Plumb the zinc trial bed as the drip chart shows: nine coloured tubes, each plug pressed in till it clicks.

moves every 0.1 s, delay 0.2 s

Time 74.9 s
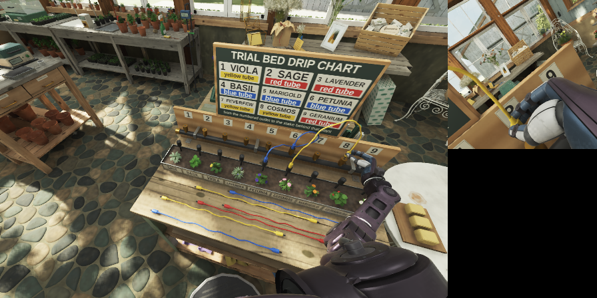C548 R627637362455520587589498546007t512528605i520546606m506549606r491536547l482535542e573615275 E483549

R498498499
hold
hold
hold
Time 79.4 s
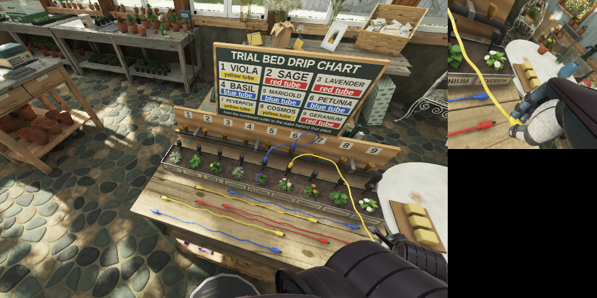C548 R619652282497600505591500542007t512527605i521545606m506549606r491536547l482535542e566614210 E483549

R499524501t502518494i497491497m499491496
R498514500498500499500t502517494i498492497m499492496
Rt502515495m499493497
hold
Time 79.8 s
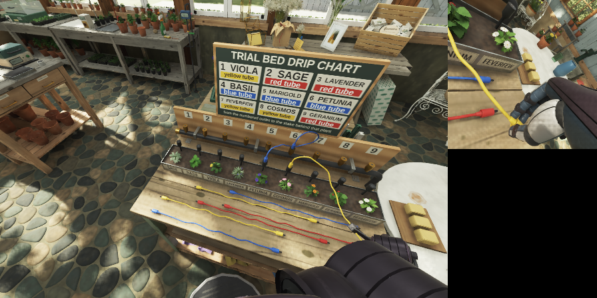C548 R620663282504599491591500542007t512528605i520545606m506549606r491536547l482535542e569614213 E483549

hold
hold
hold
R499500502
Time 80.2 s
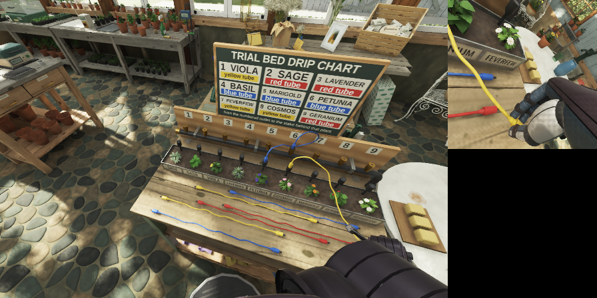C548 R620665282505599490591500542007t512527605i521545606m506549606r491536547l482535542e569615214 E483549

hold
hold
R499499501
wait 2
R499510500
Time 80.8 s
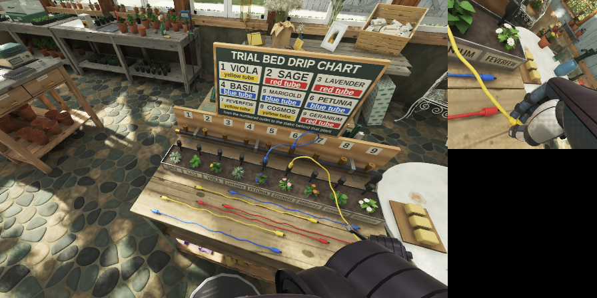C548 R620665282504599490591500542007t512527605i521545606m506549606r491536547l482535542e569615214 E483549

R499521500
R499528500
R499527500e501502505
R498523500t502516495e505499503
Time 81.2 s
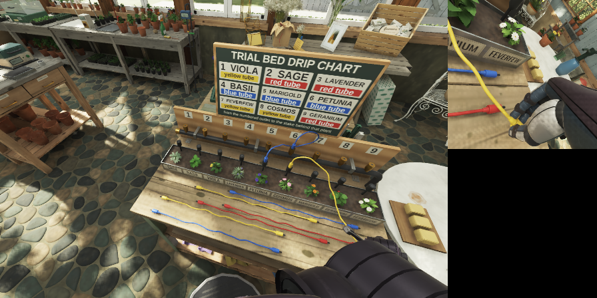C548 R620670282504599490591500542007t512527605i521545606m506549606r491536547l482535542e568616215 E483549

R499516500e506498502
R499509500t502511496i498497498m499496497r500500501l500500501e503499502
Rt501502499i499506500m499503499r500498505l500499502
Rt501495499i500511500m500508499r500499505l501498505
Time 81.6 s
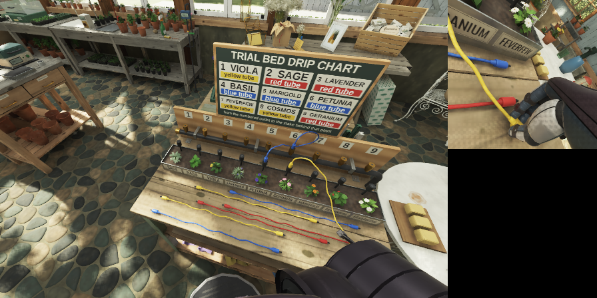C548 R620679282504599490591500542007t512527605i521545606m506549606r491536547l482535542e569616217 E483549

Rt500493500i501511500m500508500r500499507l501498506
Ri500507499
Rt500497500i499502499m500502500r500499503
Ri499500500l500500501
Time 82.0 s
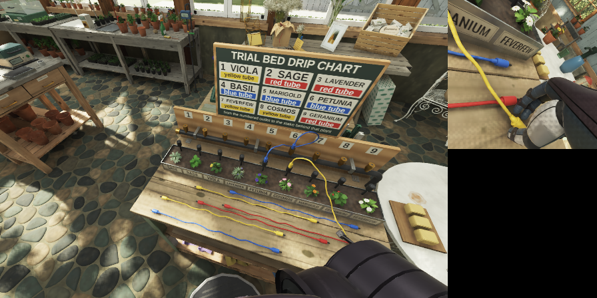C548 R620679282504599490591500542019t513524604i521555606m505556605r492535553l482533547e569616217 E483549

R499498501m500499500
R499490501
R499480501
R498473501
R498471501
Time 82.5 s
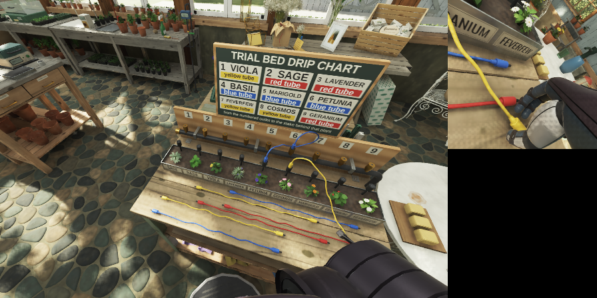C548 R620678282505599490591500542023t513521604i520557605m505557605r492534556l482532550e569616216 E483549

R498475501
R499482501
R499491501
hold
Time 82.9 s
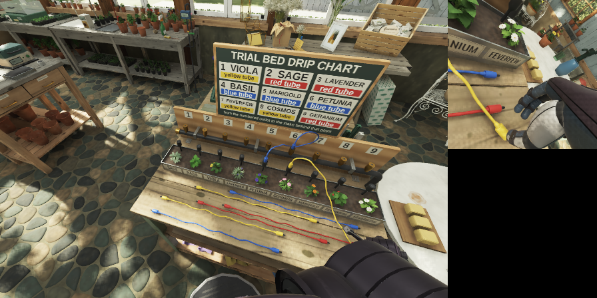C548 R620667282505599491591500542023t513521604i520557605m505557605r492534556l482532550e571614214 E483549

R499499501
hold
hold
R499509500500503500500t500502500i500498500m500499500
R499519500500505500500t501508499i500496499m500496499r500500499l500501499
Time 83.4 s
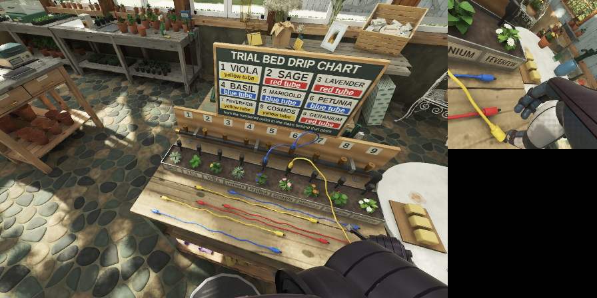C548 R620665282504599490591500542023t513521604i520557605m505557605r492534556l482532550e572613213 E483549

R498526500500505500500t500503500i500498500m500499500r500500499l500501500
R499525500500503500500t500507498i500496499m500496499r500500499l500500499
R499521499t500501500i500499500m500499500r500500501l500500501
R499517498500501500500t500498501i500500501m500500501r500500501e499503504
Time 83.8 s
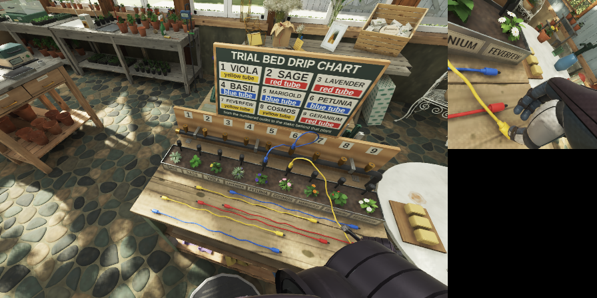C548 R620671282504599490593500537016t513526604i520554605m505554605r492534555l482533549e569616216 E483549

R499512499i500502501
R499509500i500501500m500501500
R499505500t500499500
hold
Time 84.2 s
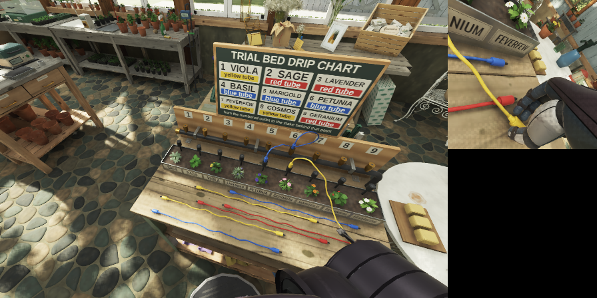C548 R620679281503599490593500536016t513525605i520554606m505554606r492534556l482533550e568617218 E483549

hold
Rt500505500i500495500m500496500
hold
Rt500505500i500495500m500495500
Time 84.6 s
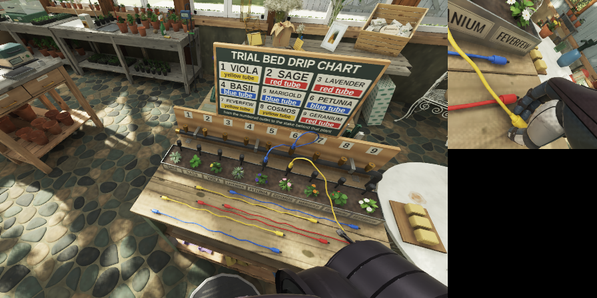C548 R620680281503599490593500536017t513525604i520554605m505554605r492534556l482533550e568618218 E483549

Rt500500499i500496500m500501500
Rt500507498i499497499m500498499r500500499
Rt501513496i499495498m500495498r500500498l500500498
Rt502515495i499495497m500493497r500500497l501500498
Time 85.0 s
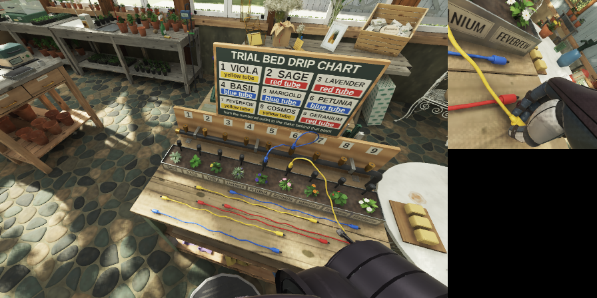C548 R620680281503599490593500536011t513527605i520550606m505552605r492534556l482533550e568618218 E483549

hold
Ri499493498m499492497r500500498l501500498
Rr500500498
Rt501513496r500500498l500500498
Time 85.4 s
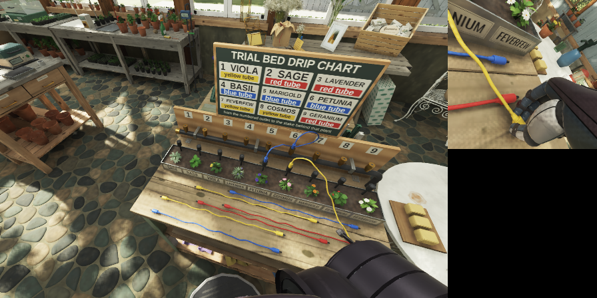C548 R620680281503599490593500536008t513530604i520550605m506551605r492534553l482533548e568618218 E483549

Rt501515495r500500498l500500498
R499495501i498493497r500500498
R499486501501500500500t501516494i498492497r500500498l500500498
R499476501504500501500m500492496r500501498
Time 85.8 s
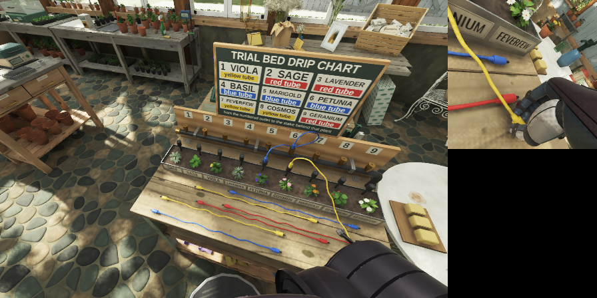C548 R620680281503599490593500536008t513530604i520549605m505551605r492533550l482533546e568618218 E483549

R498469501507499502500
R498463502511498504500
R499459504514497506500
R499459508517497507500
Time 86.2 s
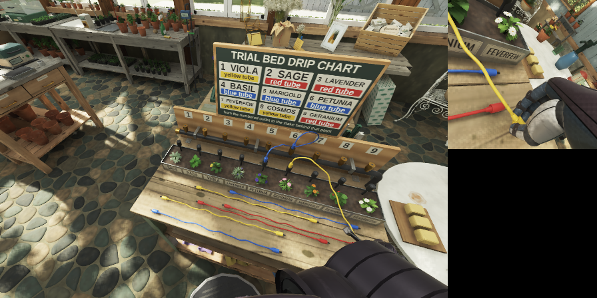C548 R620670282502600497593500537008t513530604i520549605m506551605r492534548l482533544e569615214 E483549

R500463511519497507500r500501499l500501499e508483484
R500469513519497507500e507485487
R500473514519497507500e507488490
R500476516519497507500e506491493
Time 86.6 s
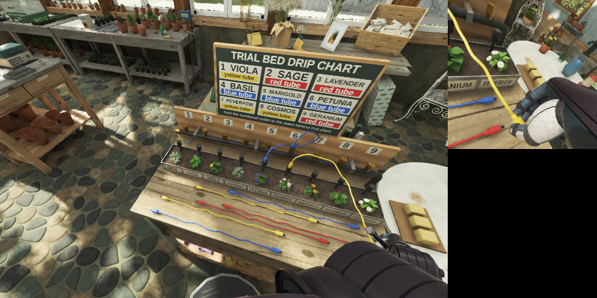C548 R620655286492598520592499540008t513530604i520549605m506551605r492535548l482534543e571609207 E483549

R501479518520497507500m499492497r499501499l500501500e506493496
R502481520520497507500e508494500
R502483521519497507500e510495502
R503484524519497507500e513494505
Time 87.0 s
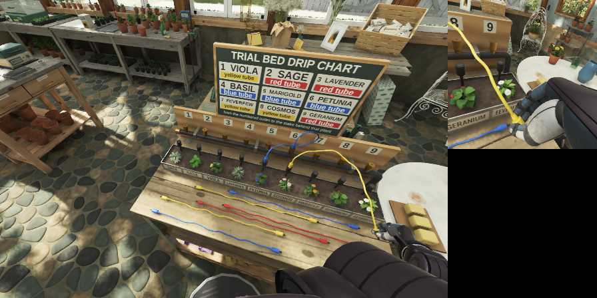C548 R620645293481588544590497543008t513530604i520549605m505551605r491536547l482535543e574605204 E483549

R503485527519497507500
R504486530519497507500
R506487533519497507500
R508488537519497507500
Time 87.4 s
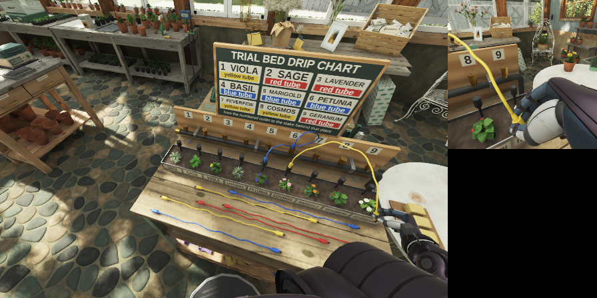C548 R621639303471571564589494546008t513530604i520549605m505551605r491536547l481535543e578603206 E483549

R510489542519498507500e511513535
R511490547519498507500
R509491553519498507500
R507493556517498506500
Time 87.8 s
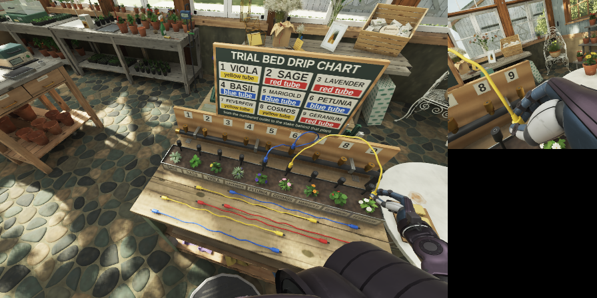C548 R625634319462549579588491547008t513530604i520549605m505551605r491536547l481535543e586603215 E483549

R505496557515498505500
R501500555511498504500
R498503554508499502500
R495506548505500501500
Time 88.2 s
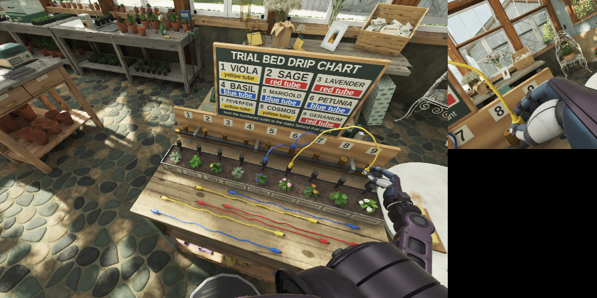C548 R628631341456526586587487548008t513530604i520549605m505551605r491536547l481535543e581616241 E483549

R494509541
R494510531
R496511518500500500500
R497509508
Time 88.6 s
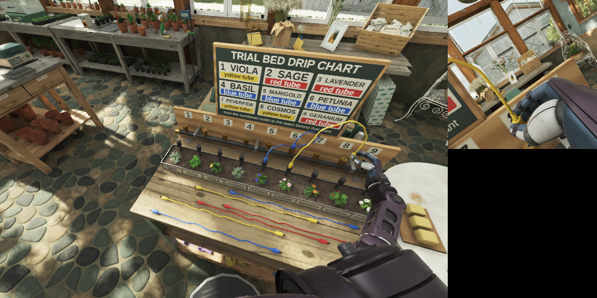C548 R627634359455520587587486548008t513530604i520549605m505551605r491536547l481535543e579616264 E483549

hold
hold
hold
hold
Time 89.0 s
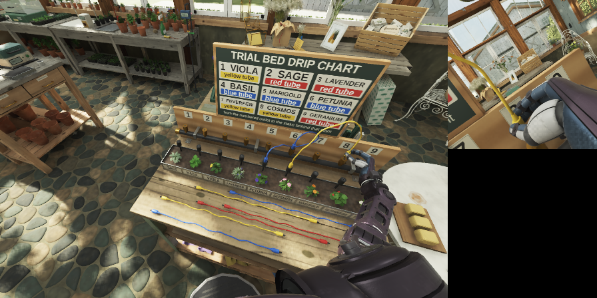C548 R626637363455519587587486548008t513530604i520549605m505551605r491536547l481535543e578614271 E483549

hold
R499499499
R499499498
hold
hold
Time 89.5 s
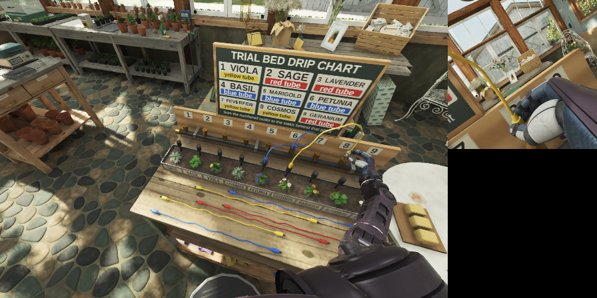C548 R626637363455519587587486548008t513530604i520549605m505551605r491536547l481535543e578614271 E483549

hold
R498500499498500500500
R498501499496501499500
R498502498496501499500
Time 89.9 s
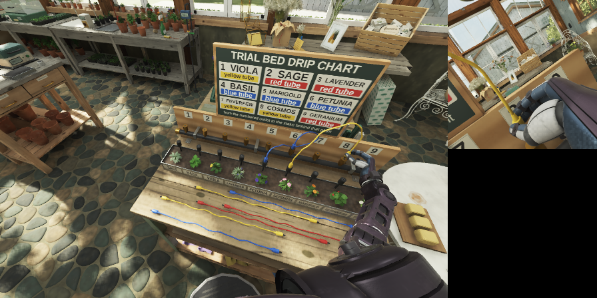C548 R626637362455520587587486548008t513530604i520549605m505551605r491536547l481535543e578614271 E483549

R498503499
R498503499
R499503500
R498504500
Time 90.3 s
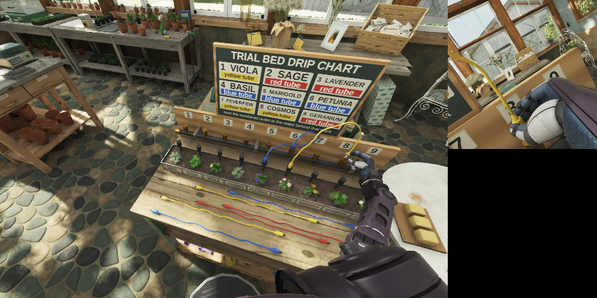C548 R626638362456524587587487548008t513530604i520549605m505551605r491536547l481535543e578615269 E483549

R498505500
hold
hold
hold
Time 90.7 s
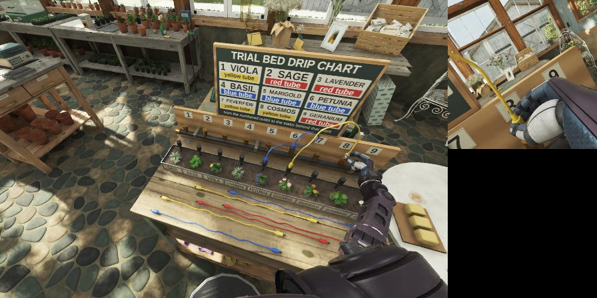C548 R626639362456523587587487548008t513530604i520549605m505551605r491536547l481535543e578614270 E483549

hold
hold
R498503499t502519492i498490496m500490495
R497506499t502524489i498487495m499487494
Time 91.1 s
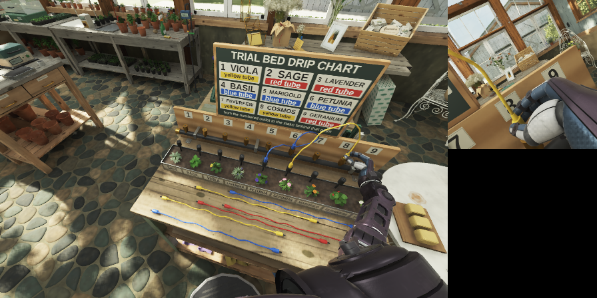C548 R626640362456523587587487548008t513530604i520549605m505551605r491536547l481535543e578614271 E483549

R497507499t502525489
R496508500
R497510500
R496511500t502524488m500486493
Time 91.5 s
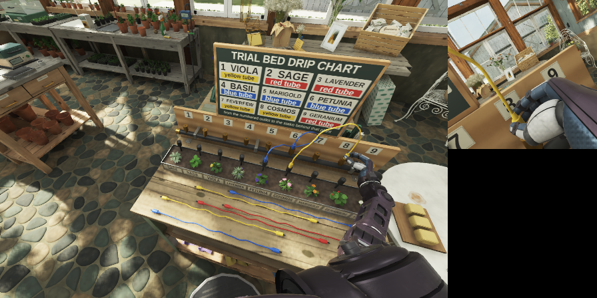C548 R626640362456523587587486548007t514531604i521550605m504551605r491536547l481535543e578614272 E483549

R496512499i496485494
R496513500
R496512500
R496513500
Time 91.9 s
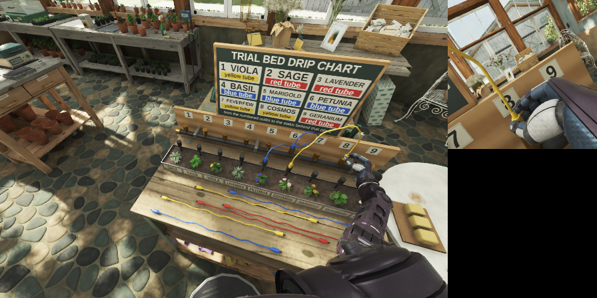C548 R626642362456522587587486547006t515533603i521551606m505552606r491536547l481535543e578614273 E483549

hold
hold
hold
hold
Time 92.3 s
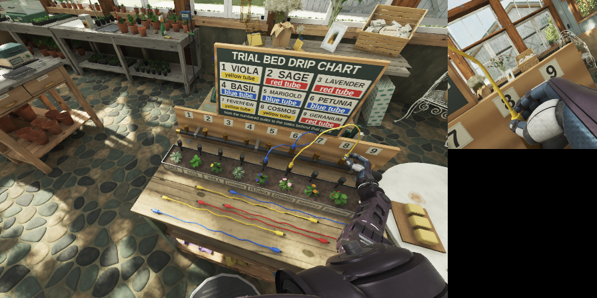C548 R627642363456522587587485547007t516533603i521552606m506553606r491536547l481535543e579613275 E483549

R497511500
R497506500
R498501500t500517493i497487496m499488495
R498500500t500506498i499496499m500496499
Rt501499500i500502500m500501500
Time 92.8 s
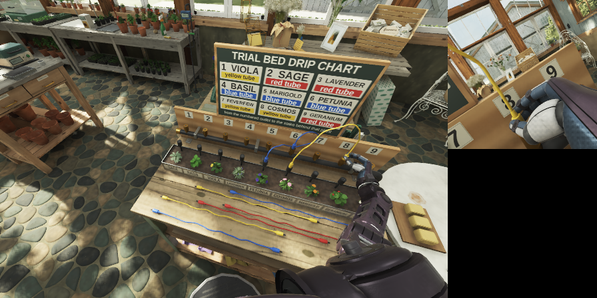C548 R627642362456523587587486547006t515533603i521552606m505553606r491536547l481535543e579613274 E483549

Rt501498500i500504500m500503500
Rt500497500i500505500m500504500
hold
hold
